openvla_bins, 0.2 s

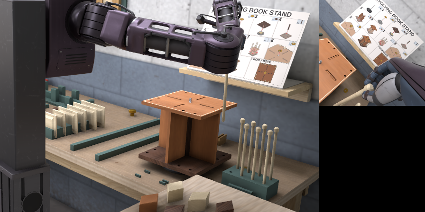R 218 -153 1518, -3 93 37, 47 -32 83, 8, tips 13 28 105, 21 48 105, 6 49 105, -8 36 47, -18 35 43. Base. Camera 696, 6 -96 -27

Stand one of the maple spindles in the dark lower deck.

102 103 123 127 128 128 0 128 128 128 128 128 128 128 128 128 128 128 128 128 128 128 128 128 128
